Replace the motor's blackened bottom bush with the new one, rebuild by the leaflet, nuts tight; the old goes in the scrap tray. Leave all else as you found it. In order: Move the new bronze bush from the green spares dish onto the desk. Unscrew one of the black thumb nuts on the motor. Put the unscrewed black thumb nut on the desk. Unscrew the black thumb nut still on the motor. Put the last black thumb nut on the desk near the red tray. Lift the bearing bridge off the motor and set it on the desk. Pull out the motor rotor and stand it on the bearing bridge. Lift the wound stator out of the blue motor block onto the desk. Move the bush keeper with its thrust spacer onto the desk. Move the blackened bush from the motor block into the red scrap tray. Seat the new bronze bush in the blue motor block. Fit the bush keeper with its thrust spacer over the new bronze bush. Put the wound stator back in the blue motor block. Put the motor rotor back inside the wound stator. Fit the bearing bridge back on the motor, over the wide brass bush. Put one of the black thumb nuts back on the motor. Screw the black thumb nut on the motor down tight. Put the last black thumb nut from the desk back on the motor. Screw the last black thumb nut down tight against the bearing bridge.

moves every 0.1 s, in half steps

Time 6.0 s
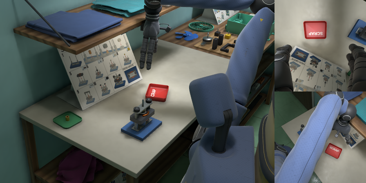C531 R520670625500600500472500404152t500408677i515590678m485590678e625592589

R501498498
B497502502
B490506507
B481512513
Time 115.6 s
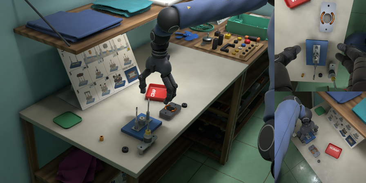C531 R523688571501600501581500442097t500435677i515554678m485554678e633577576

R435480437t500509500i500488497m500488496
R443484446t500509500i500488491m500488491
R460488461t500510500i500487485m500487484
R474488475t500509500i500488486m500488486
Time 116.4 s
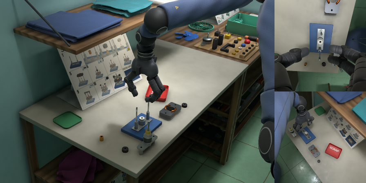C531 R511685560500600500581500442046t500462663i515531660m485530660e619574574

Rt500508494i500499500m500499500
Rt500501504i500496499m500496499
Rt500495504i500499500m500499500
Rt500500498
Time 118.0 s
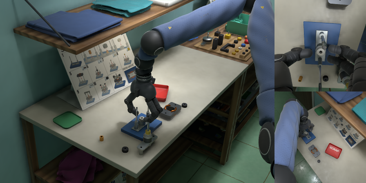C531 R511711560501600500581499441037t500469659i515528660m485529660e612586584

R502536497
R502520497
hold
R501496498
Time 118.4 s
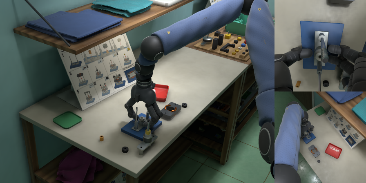C531 R511715560501600500581500441037t500469659i515528660m485529660e610589586

Rt500502499i500499500m500499500
Rt500510499i500490500m500490500
Rt500501499i500499500m500499500
Rt500499500i500499500m500499500
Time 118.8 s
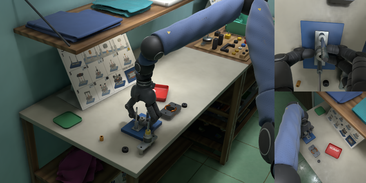C531 R511715560500600500581500441028t500474658i515524660m485525660e610589586

Rt500501500i500495500m500495500
Rt500508500i500495500m500495500
Rt500505500m500495500
Rt500500501i500496500m500496500
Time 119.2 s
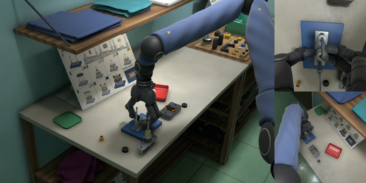C531 R511715560500600500581500441022t500477659i515521660m485521660e610589586

Rt500500499i500498499m500497499
Rt500503497i500496498m500496497
Rt500507496i500496498m500496497
hold
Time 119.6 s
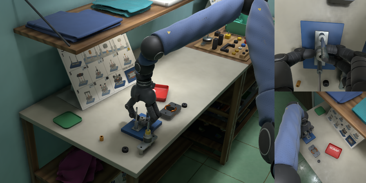C531 R511715560500600500581500441020t500477657i515519659m485520659e610589586

Rt500507498i500495498m500494498
hold
Ri500494498
hold
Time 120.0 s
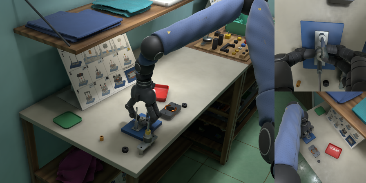C531 R511715560500600500581500441020t500478658i515519660m485520660e610589586

R501484498
R501468498
R501446498e517476485
R503428500e520468478
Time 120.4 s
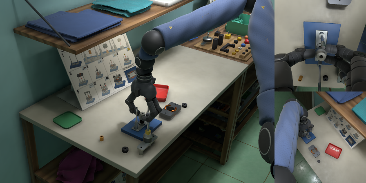C531 R511707560500600500581500441020t500478658i515519660m485520660e612586584

R504410505e528460471
R503398512500500500500e529456467
R503400532
R503414551
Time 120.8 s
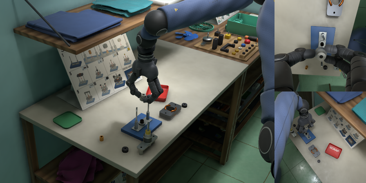C531 R511686566500600500581500441019t500478658i515519660m485520660e619576576

R505450572
R504488586
R505530591
R505560585
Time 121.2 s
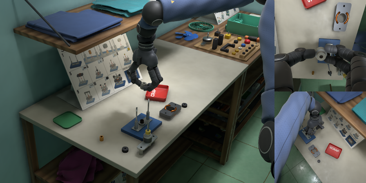C531 R512687584500600499581499441019t500478658i515519660m485520660e621576576

R505580572
R503590561
R504596544
R504598531
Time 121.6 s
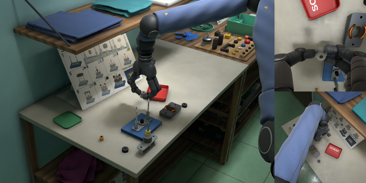C531 R513707596501600499581499441019t500478658i515519660m485520660e618586584

R501586518
R501568508
R501548498
R502530497t500505498
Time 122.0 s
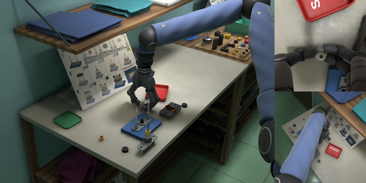C531 R512721598500600499581499441019t500478658i515519660m485520660e615594589

R501514498t500502499i500498499m500497499
Rt500499500i500501500m500501500
Rt500498500i500502500m500502500
Rt500497500i500503500m500503500
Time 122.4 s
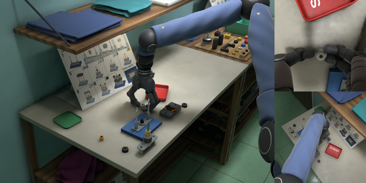C531 R512722598500600500581500441023t500475658i515520660m485522660e615595590

Ri500503500m500503500
hold
Ri500503500
Ri500502500
Rt500500501
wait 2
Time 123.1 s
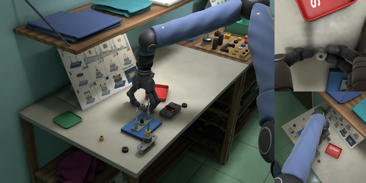C531 R512722598500600500581500441028t500474659i515524660m485524660e615595590

R504478498
R504456498
R502432497
R501418493t500505500i500496500m500496500e508460473
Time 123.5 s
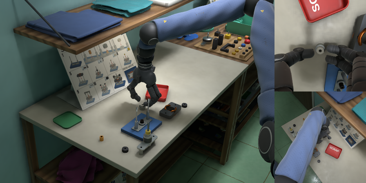C531 R513712598500600500581500441028t500474659i515524660m485524660e617591588

R501404483i500495500m500495500e510454467
R501396470t500505500i500495500m500495500e510452465
R499402449500500500500t500503500i500495500m500496500e510454465
R498412428t500503500i500497500m500497500
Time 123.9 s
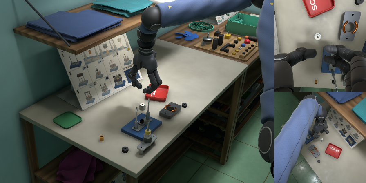C531 R512692590499600501581501441016t500480659i515518660m485518660e620580579

R499434410t500499499i500499499m500499499
R498452399t500502498i500497498m500497498
R498474399t500500499i500499500m500499500
R498490405t500503499i500497499m500497499
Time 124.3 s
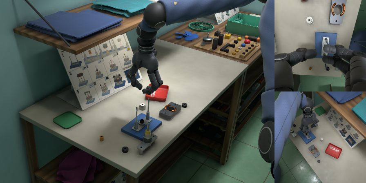C531 R511683569499600501581501441013t500481657i515516659m485516659e621574574

R499504426t500505498i500496499m500496499
R500508452t500500501i500501501m500501501
R500506474t500499502
hold
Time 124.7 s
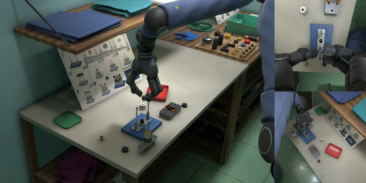C531 R511685560500600501581501441012t500482658i515516660m485516660e619574574

hold
hold
R501514498
R501534498
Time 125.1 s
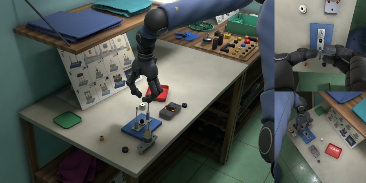C531 R511687560500600500581500441012t500482659i515517660m485517660e619575575

R501558498
R501572498
R501582498
R500578497
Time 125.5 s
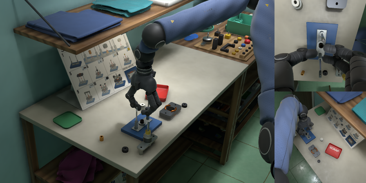C531 R510704560500600500581500441012t500482659i515517660m485517660e614582581

R501566498
R502552497
R502536497
R502522497
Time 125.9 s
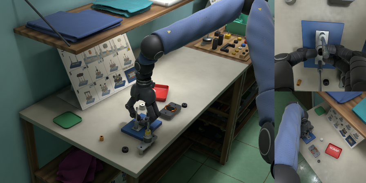C531 R510715560500600500581500441012t500482659i515517660m485517660e611589585

R501508498
hold
Rt500504500i500496500m500496500
Rt500505500i500495500m500495500
Rt500505500m500495500
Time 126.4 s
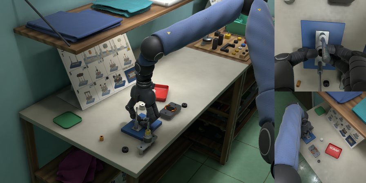C531 R510715560500600500581500441007t500485658i515514660m485514660e610590586

Rt500499500i500495500m500495500
Ri500495500m500495500
Ri500495500m500495500
Rt500502499i500500499m500500499
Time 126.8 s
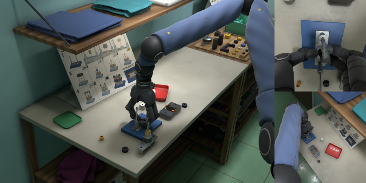C531 R510715560500600500581500441003t500483659i515509660m485509660e610590586

Rt500504499i500500499m500500499
Rt500505498i500499498m500499498
hold
Rt500504498i500497499m500497499
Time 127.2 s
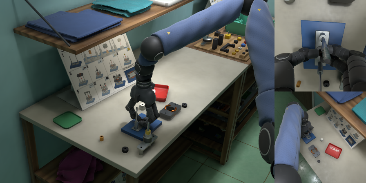C531 R510715560500600500581500441002t500486658i515510659m485510660e610590586

Rm500497499
hold
R501494498
R501480498e506492495
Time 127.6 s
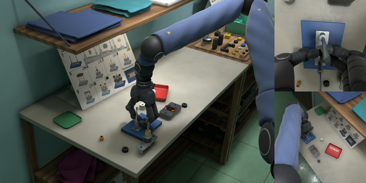C531 R510715560500600500581500441001t500486658i515510660m485510660e610589586

R503460500e511482489
R503440500e518474484
R503426500
R504410505500502500500
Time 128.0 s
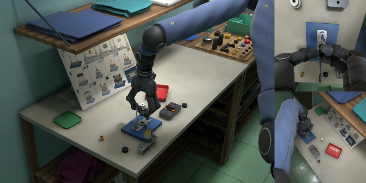C531 R511701561499600500581501441001t500486658i515510660m485510660e614583582

R507398513500508500500
R514398531499516502500
R520408546500524503500
R524434564500530503500
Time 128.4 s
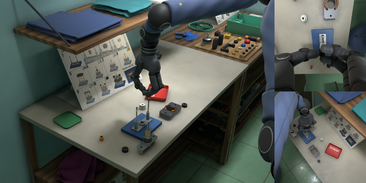C531 R514681569497600500572502431001t500486658i515510660m485510660e624576576

R526460574500536503500
R528486578500538503500
R531502577500538503500
R529516576500538503500e532522515
